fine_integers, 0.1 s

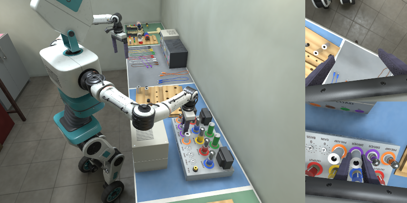R 366 -553 100, 0 0 -100, 60 80 1, 29. L 480 177 283, 0 0 -100, 0 100 0, 128. Base. Camera -259 -953 916, 52 56 -64, 72 -69 -1
36645,-55299,10046,9977,29766,90,2922,47963,17693,28256,-12,31407,1,12800,0,0,0

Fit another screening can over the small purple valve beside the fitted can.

36643,-55299,9546,9979,29752,107,1924,47960,17696,28259,-11,31407,0,12800,-1,3,-1
